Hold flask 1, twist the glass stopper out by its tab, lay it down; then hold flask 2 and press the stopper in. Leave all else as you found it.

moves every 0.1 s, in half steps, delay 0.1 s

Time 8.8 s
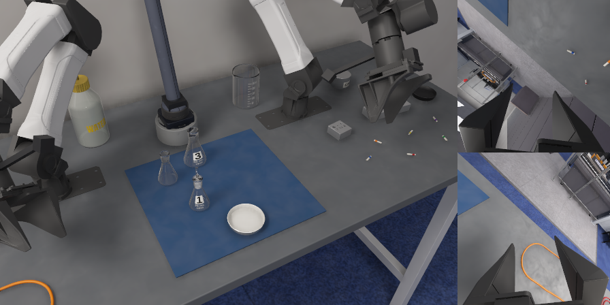C541 R433629342551561439467449421075 L576630416514570430567545558075

hold
L486498493498508499500
L463496483491522496494
R505502505502494500500 L434492469484538494500
R515506511506486500497 L410492461482552492496
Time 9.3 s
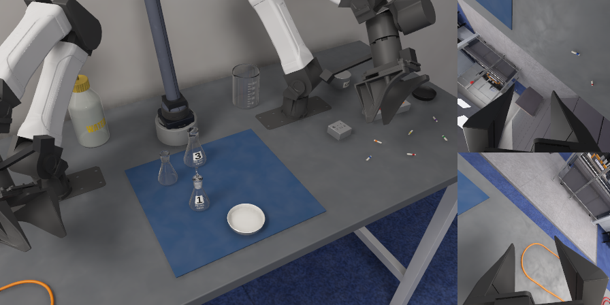C541 R433629342552561440468449420075 L571629413506566425575546547069

R525506518513478501500 L398490458480558493500
R533508525516470500500 L399488460478558493496
R538508529517466502500 L403490459478558495500
R544510534517464502496 L405494460481560497497
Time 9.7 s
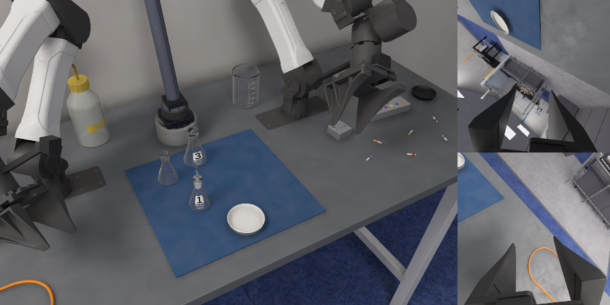C541 R439632347561567457484457411072 L552626405478556420588546508061

R546510534517466504500 L409492459480558495500
R544512536517466504500 L412486456478558493497
R544512536516466504500 L415484458478558493500
R545512538516466506496 L415486460478560493496
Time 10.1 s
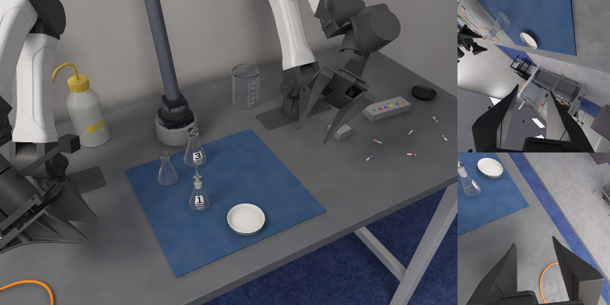C541 R448634354567571480506468405068 L535625398450547427585541468055

R547510540518466506500 L420480461473558492500
R548510541519466503500 L424478462471558493497
R548512541519468503500 L426484467472558495500
R552512540519470503496 L425494474474560494497
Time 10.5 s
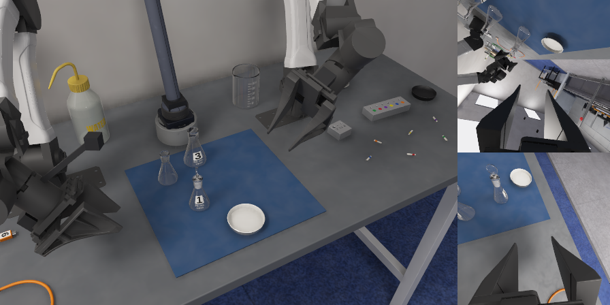C541 R457636363568573505529480406064 L520623392426540445567531433048

R553510538517468502500 L427500480476560494500
R552510534515468500500 L431502479476558496497
R554512534512468499500 L433504482474558496500
R557514537512466497496 L433510488474558496500
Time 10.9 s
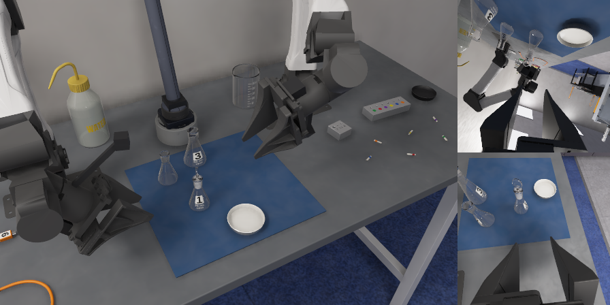C541 R466639371562573529550492414060 L506624389412537472536516408042

R552514534512468497500 L439510495479552497500
R545512530512474497500 L450510496483544498500
R534510520508482498500 L462508497485534500500
R526506512503488497500 L473506499490522502497
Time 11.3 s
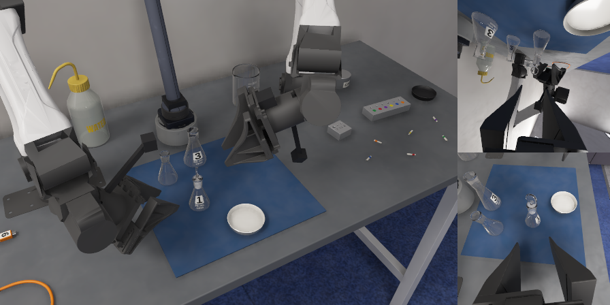C541 R473642378555570545564499423056 L497627389408538494507503400042

R517502504501492496500 L483500498495514503497
R514498498501496496500 L489498497
hold
L493496498500502502500
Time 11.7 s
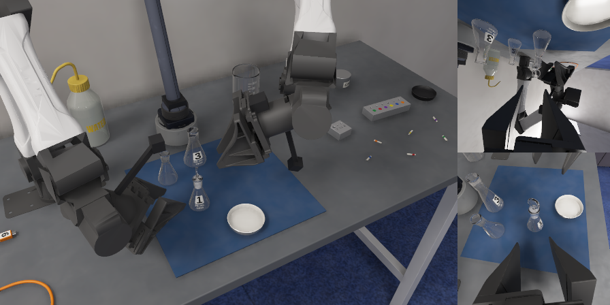C541 R475643379553570548566500425056 L496628389407538499502501400039

hold
hold
R510498499501500496500 L493500498500500502500
R518500508512506499500 L487518499504492501500
R527504518522512505500 L479536499506484500500
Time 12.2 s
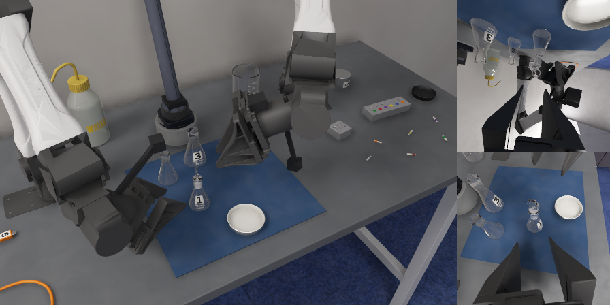C541 R476643379554569548565502424056 L495628388407537497504501400039

R537510530520510505500 L474538505506486499500
R539516538513506503496 L471522501501490498500
R536526536505502503500 L473516499
R526534530501502506496 L475518500501498498500
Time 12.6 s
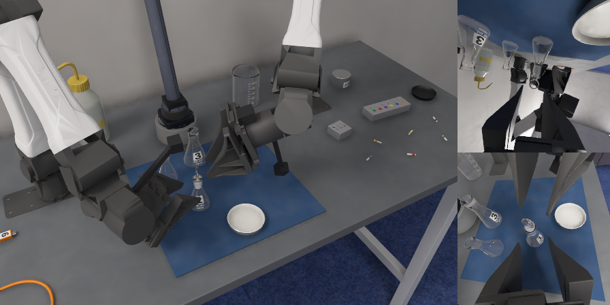C541 R483645385555566552562510422052 L489635388408537491511505401039

R520532522 L484516502
R512524515501500504494
R506516509
R503512505
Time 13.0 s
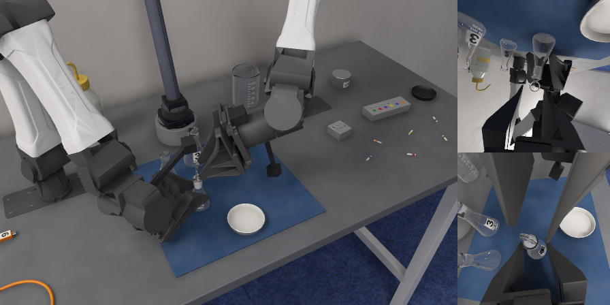C541 R486648388554566552562511422042 L487635388408537491511504401039

R501510504
hold
hold
R499510502499500502460
R499510502499500502460
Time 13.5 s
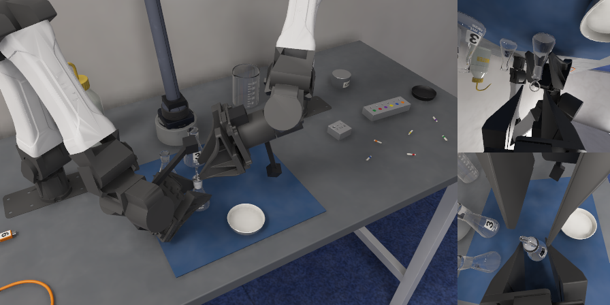C541 R487648389554566552562511422042 L487635388408537491511504401039

R498510500499500502460
hold
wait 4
L494518501
L490522501
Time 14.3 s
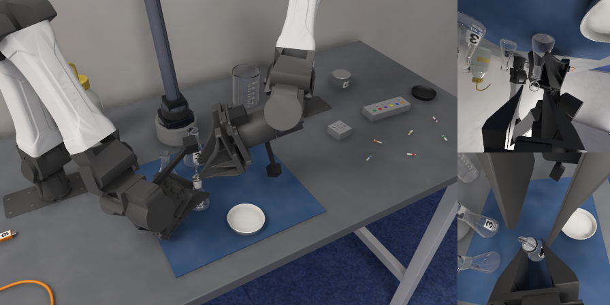C541 R487649389554566552562510422029 L487635388408537491511504401039

L486524502503500495500
L488522501
hold
L496514501501498498500
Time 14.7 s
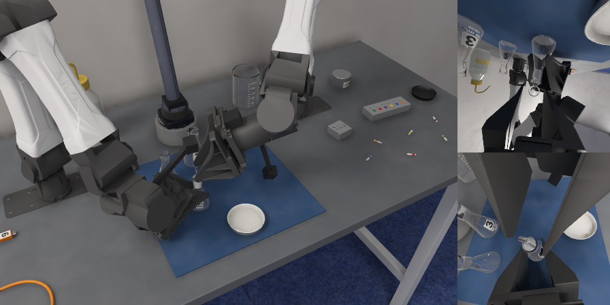C541 R487649389554566552562510422029 L485637388408538492511504401039

hold
L499512502501498498461
L500510502
hold
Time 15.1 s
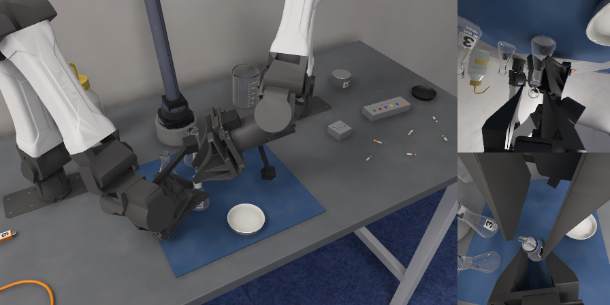C541 R487649389554566552562510422029 L485637387408538491511504401026

hold
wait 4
R484530500498502515500 L500504502501490498500
R467552498492502527500 L500498500500482498500
R452572500491504537500 L500498500500476498500
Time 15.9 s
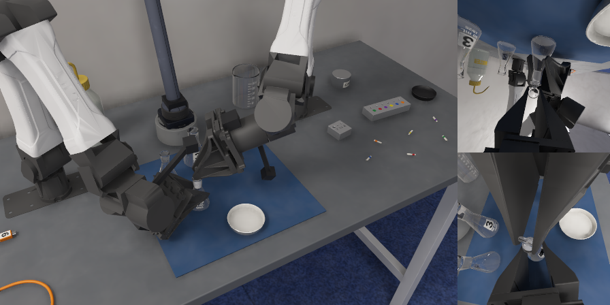C541 R486649388554567551562510422029 L484637387408538488514503401019

R440588501490506548500 L502496500500474498500
R438590501490506550500 L502492500500474498500
L502488501500476500500
L502486501500476500500
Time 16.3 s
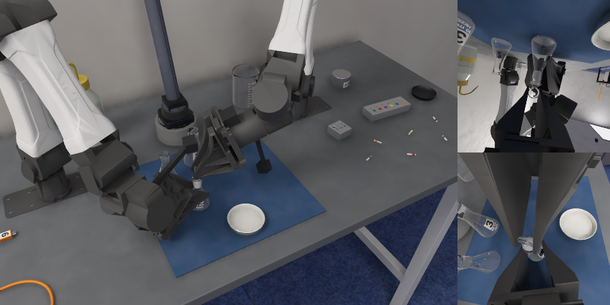C541 R486649388554567550561510421029 L485637387411539474529503404018

L500490502500476500500
L500488502500476498500
L500486502500478498500
L501484504502480500500
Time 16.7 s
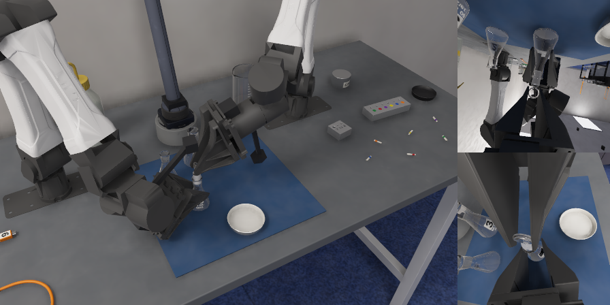C541 R486649388554567550561510421029 L485635386417539461544503410018

R436590502 L501482506502482500500
L501468504
L498456500498496500500
L497462497
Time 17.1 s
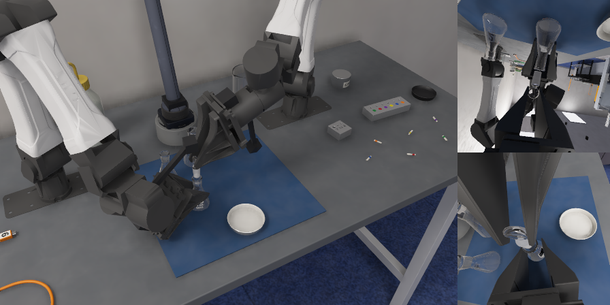C541 R486649388554567550561510421029 L485631387421540454552504414018

L496472493
hold
hold
R451572502491504539500 L513474503498506490500
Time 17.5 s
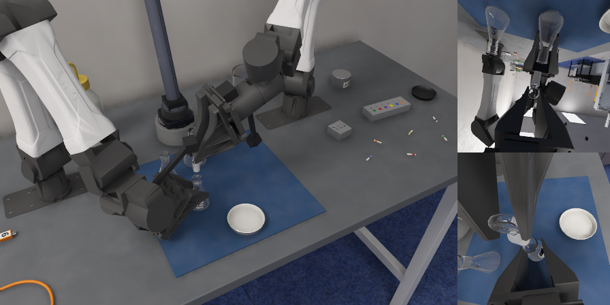C541 R486649388554567550561510421029 L485628387421540454551504414018

R463554501495502530500 L530468511496516478500
R475536498497502521500 L547462523497524466500
R485522498499502513500 L559468530499528455500
R487520497499502511500 L563480538500532451500
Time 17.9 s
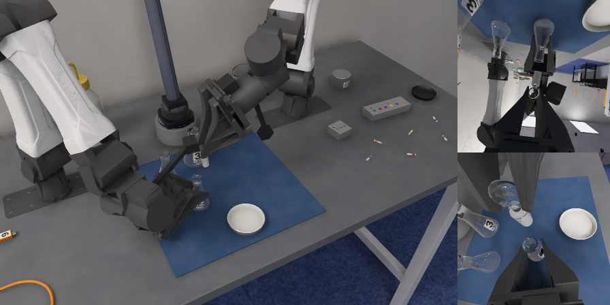C541 R486649388555566551561510422029 L492626390425555463541496409018

L564496539502536450500
L559510538504536451500
L557520537504536450500
L560532540501534448500
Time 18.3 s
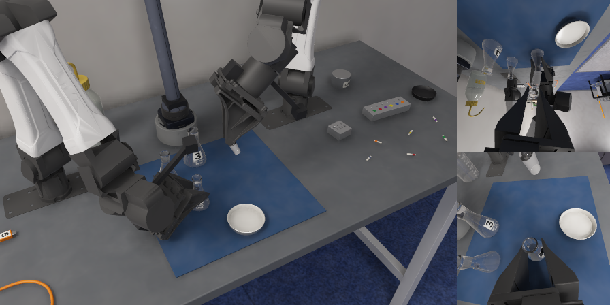C541 R487649388555566551561510422029 L503626398438576479518488402018

L560540542503536446500
L554544540503536448500
L554552540503536448500
L548558535503536448500
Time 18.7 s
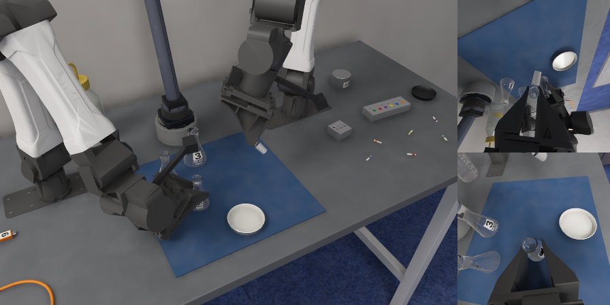C541 R486649388555566551561510422029 L515633405469595491486486402018

L542560526501536448500
L536562520499536447500
L534564518499534447500
L524556514501530454500
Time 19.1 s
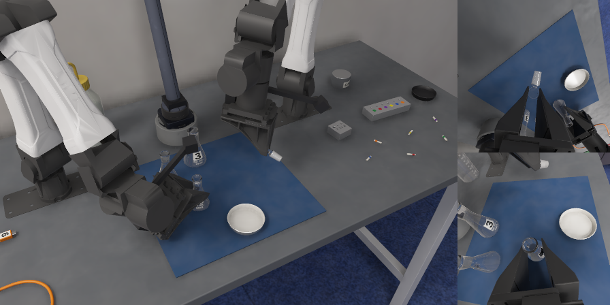C541 R486649388555566551561510422029 L523644409501600492460494408018

L517546508501524465500
L511534503502518475500
L509524504501512481500
hold
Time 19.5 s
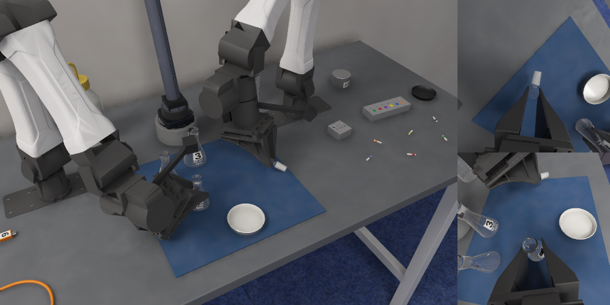C541 R486649388555566551561510422029 L525652411521597491448503415018

L505508503500504494500
hold
L502506501
L502508500
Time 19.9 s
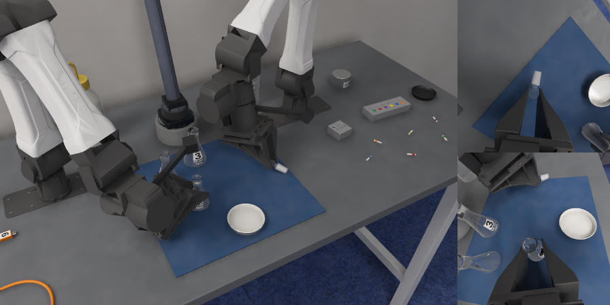C541 R486649388555566551561510422029 L526652411523597491447505416018

L504516499500504494500
L504526501501506489500
L505526503502506491500
L502518501
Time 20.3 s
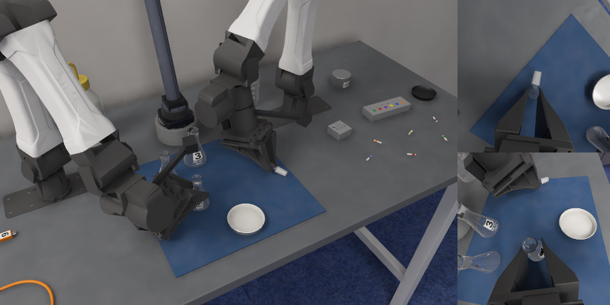C541 R486649388555566551561510422029 L526656411526596491445507417018

L502510500
hold
hold
hold
R493510498500502506526 L502504501499502496524
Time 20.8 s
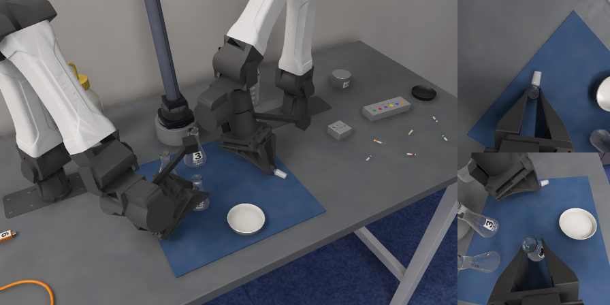C541 R486649388555566551561510422029 L526656411526596491445507417018

R498500499500500502500
R500500498500500500500
R499500496
hold
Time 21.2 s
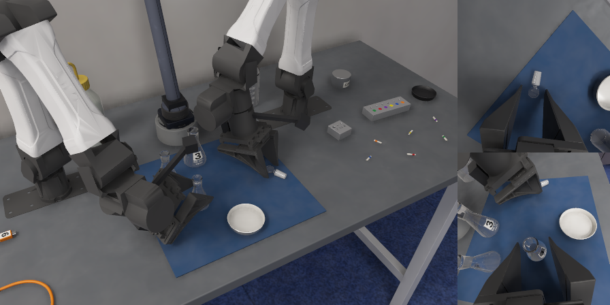C541 R486649388555566552561510422055 L526656411526596491445507417042

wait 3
R503468495502502493500 L502484500500500502500
R502434491505502486500 L498466500501500506500
R495400487506504476500 L493454498502500508500
R483384482507504469500 L492454492500498508500
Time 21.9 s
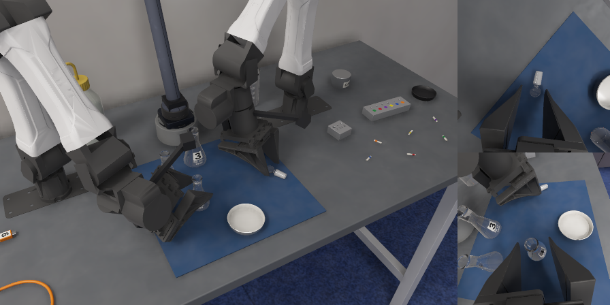C541 R486642387558562553561509421055 L526653412525597493445508417042

R458388482508502467500 L494468493
R433410482509502471500
R408458486510502483500
R397504493509500494497
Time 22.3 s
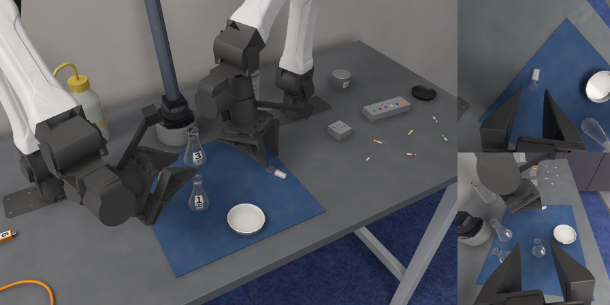C541 R476625384569548554561503421055 L526649411524597493445507417042

R405540510503496503500
R421566530497492511500
R449566550494490518500
R476554558493488522500
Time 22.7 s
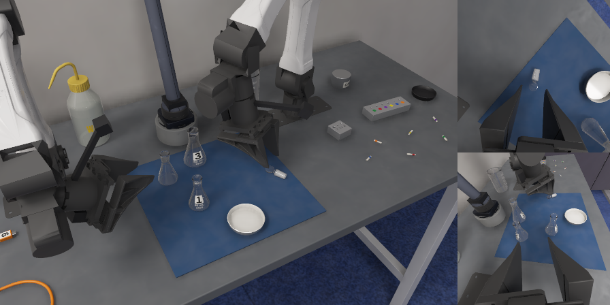C541 R459634386565551555563504422052 L526649411524597493445507417042

R495536545492492518500
R501522529493494512500
R500514516
R500508508
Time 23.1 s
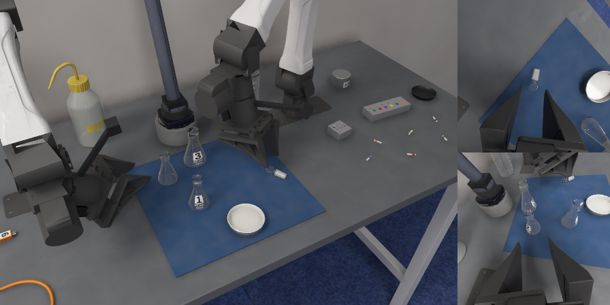C541 R458639394557559557566508425052 L526649411524597493445507417042

hold
hold
R515508519500500502500
R531512533
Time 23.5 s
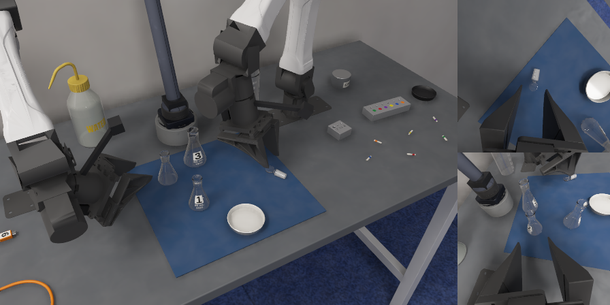C541 R458640394557559557566509425052 L526649411524597493445507417042

R540516542500500502500
R536520536500500502497
R527526532501500504500
R521532528501500506496
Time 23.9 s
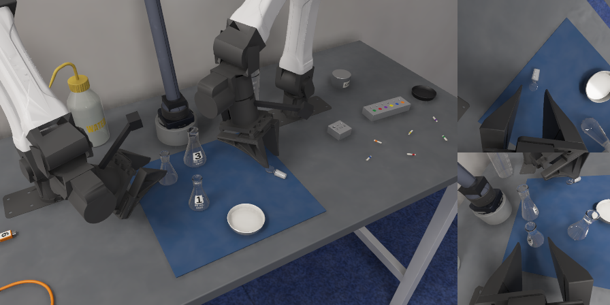C541 R465643401555560558567511426049 L526649411524597493445507417042

R516526521
R511518512499500502494 L496496499
R506512507 L499510502500502502500
R503510505497500503462 L501526506502502501500
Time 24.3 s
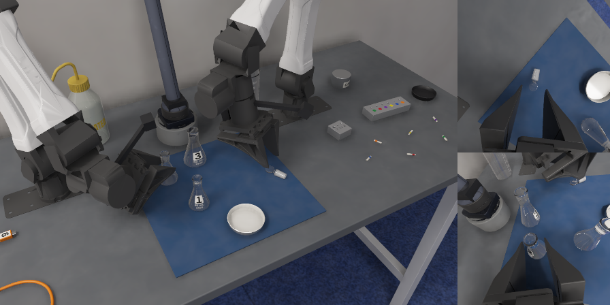C541 R468647406554560559567512427039 L525649411524597493445507417042

L502536508504502501500
L500534508
R496508501 L500524506
hold
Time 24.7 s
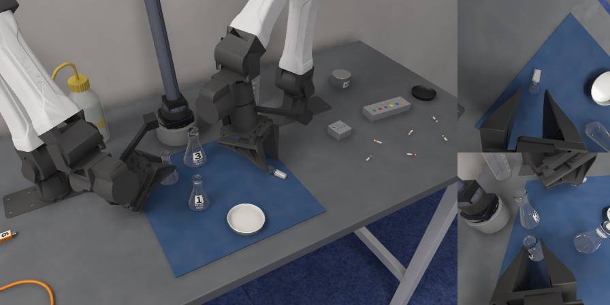C541 R469647406554561559567512427025 L525654412523597493444507417042

hold
hold
R492516500498500507500 L497514505
R486520502497502511500 L495520505502500501500
R486522503 L497522505502498501500
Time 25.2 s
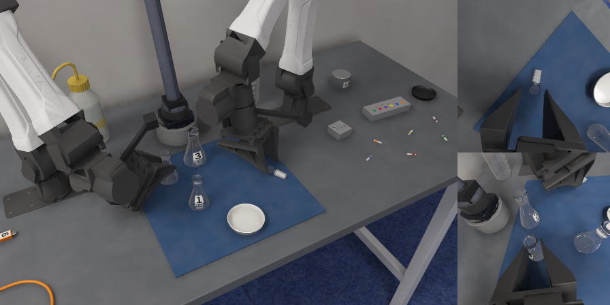C541 R469647406554561558567512426025 L525655412523597493444507417042

R486520503499500513500 L495520505
hold
hold
hold
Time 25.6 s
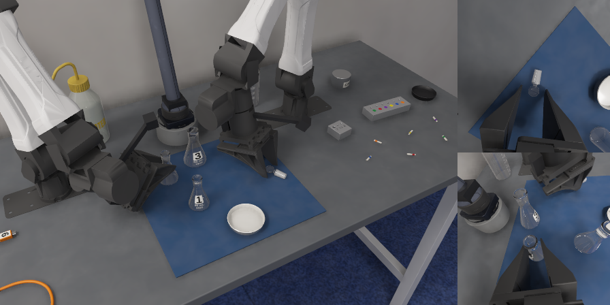C541 R469647406554561558567512426025 L525656411523597493445507417042

L498510507502498501460
L498510507502498501460
L498508507502500501473
hold
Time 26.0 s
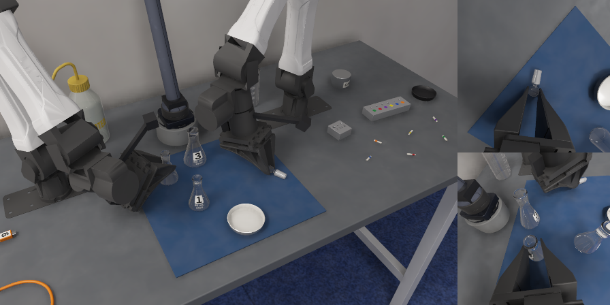C541 R469647406554561558567512426025 L525657411523597493445507417019

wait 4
L495488503505496513500
L492468500507492527500
L474446496509486543500
L457434492509482551500
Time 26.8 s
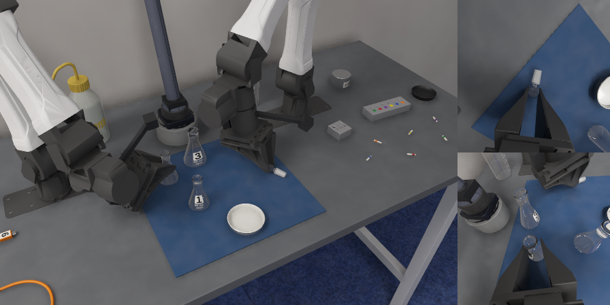C541 R469647406554561558567512426025 L525654412514599498448506415019

L441432488512478555500
L432436484513478552500
L423438481515476552500
L412440477516476554500
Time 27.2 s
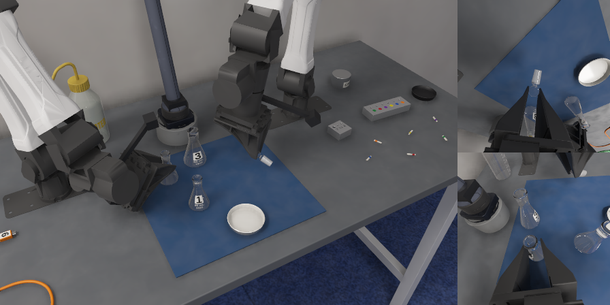C541 R469647406554561558567512426025 L513642411478597507460498408019

L405446475513478552500
L398452474512478555500
L397462477514478554500
L399472483516478554500
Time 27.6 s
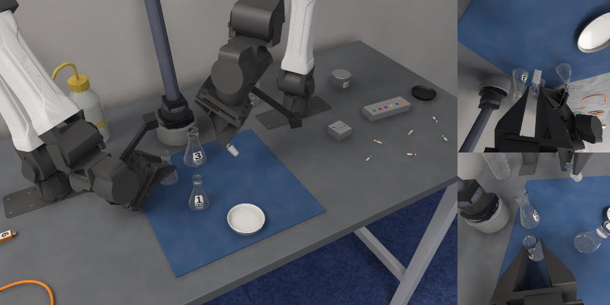C541 R469647406554561558567512426025 L494632408444582511476496403019

L403470485514478554500
L409472492511480553500
L426482500510484547500
L447490503509488537500
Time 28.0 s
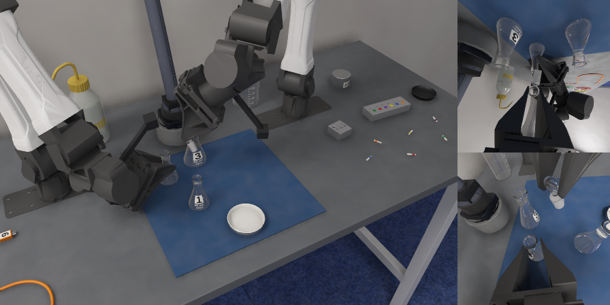C541 R469647406554561558567512426025 L476628405418557507491500400019

L466492503505492526500
L476492504503496518500
hold
hold
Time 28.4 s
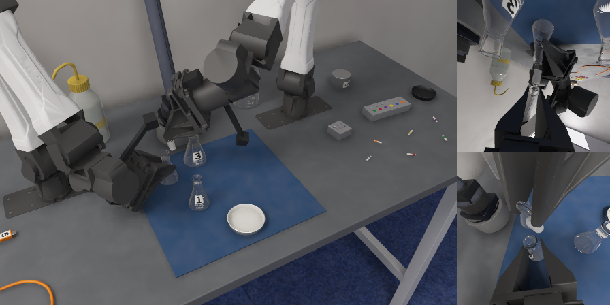C541 R469647406554561558567512426025 L470627404410544504497503400019

hold
L490506509503504503500
L482518511505504505500
L482522509507504504500
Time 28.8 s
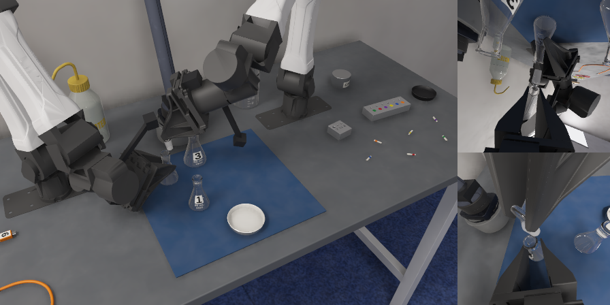C541 R469647406554561558567512426025 L469628405409542505496504400019

L485524508507504504500
hold
hold
hold
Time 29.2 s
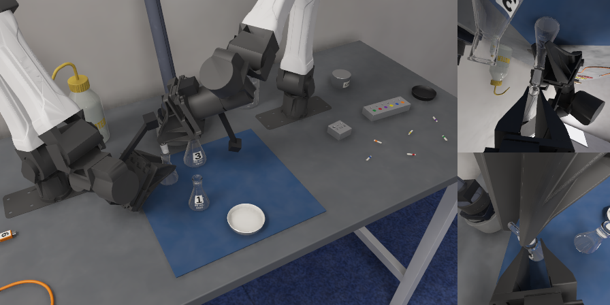C541 R469647406554561558567512426025 L467630405409541506496505400019

L498510507500500500500
L498512507496500501500
L498520507498498499500
L499524504501498498500
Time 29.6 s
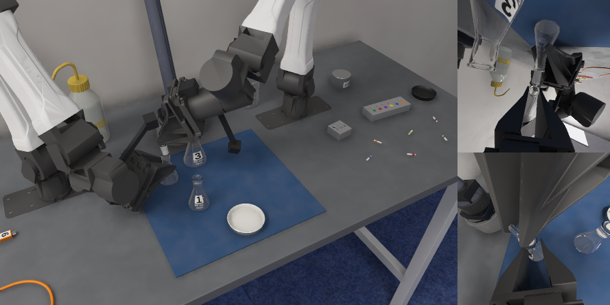C541 R469647406554561558567512426025 L467632405409541505496504400019

L500522502503500503500
L504520501504504507500
L503516503505512513500
L502512501504522516500
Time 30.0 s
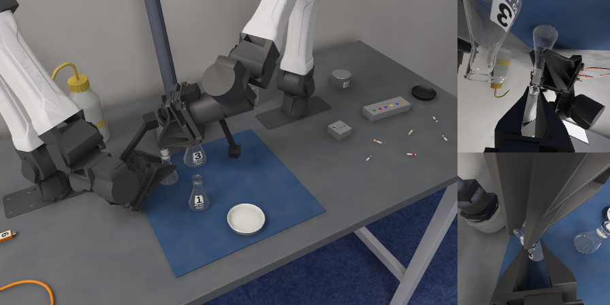C541 R469647406554561558567512426025 L468634404407537507494504400019

R486520503499502513500 L503512503504530516500
L502510501505534513500
L503510503507532511500
L501512506508530508500
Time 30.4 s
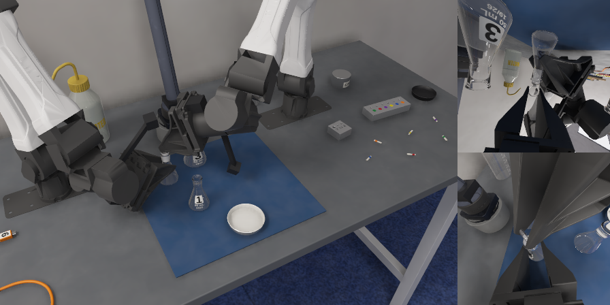C541 R469647406554561558567512426025 L468635404408528528472502404019

hold
L504512507508508500500
hold
hold
